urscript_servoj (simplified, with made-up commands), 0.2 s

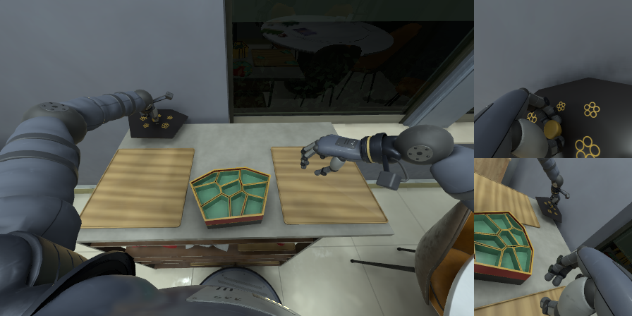R joints 57 60 -54 123 87 -56 -8, 454 -128 1021, 6 18 -98, 43 88 19, 23, tips 15 28 124, 24 66 126, 7 66 125, -10 41 66, -21 39 60. L joints 85 46 -117 45 67 -40 67, 698 561 881, 7 7 -99, -72 -68 -10, 15, tips 15 -33 123, 24 -63 124, 6 -62 124, -10 -43 56, -22 -41 51. Torso joints 712. Base. Head 13 51. Camera 125 18 1418, 62 14 -78, 22 -97 0
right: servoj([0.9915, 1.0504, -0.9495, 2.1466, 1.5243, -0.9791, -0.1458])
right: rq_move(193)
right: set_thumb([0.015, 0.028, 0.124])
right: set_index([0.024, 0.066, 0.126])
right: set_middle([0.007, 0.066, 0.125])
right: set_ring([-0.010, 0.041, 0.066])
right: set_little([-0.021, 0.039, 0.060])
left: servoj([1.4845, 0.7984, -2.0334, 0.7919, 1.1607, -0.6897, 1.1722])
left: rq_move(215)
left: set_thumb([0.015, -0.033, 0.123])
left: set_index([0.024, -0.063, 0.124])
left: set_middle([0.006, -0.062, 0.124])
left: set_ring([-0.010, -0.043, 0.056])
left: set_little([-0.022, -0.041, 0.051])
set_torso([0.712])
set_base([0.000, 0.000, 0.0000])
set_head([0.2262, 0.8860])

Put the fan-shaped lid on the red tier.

right: servoj([0.9897, 1.0537, -0.9487, 2.1490, 1.5249, -0.9771, -0.1467])
right: set_thumb([0.015, 0.027, 0.124])
right: set_ring([-0.010, 0.041, 0.065])
right: set_little([-0.022, 0.039, 0.059])
left: servoj([1.5606, 0.8670, -2.0511, 0.9856, 1.0607, -0.7732, 1.2898])
left: rq_move(255)
left: set_thumb([0.016, -0.046, 0.120])
left: set_index([0.022, -0.054, 0.122])
left: set_middle([0.006, -0.056, 0.122])
left: set_little([-0.021, -0.041, 0.051])
set_base([0.000, 0.000, -0.0003])
set_head([0.2242, 0.8858])
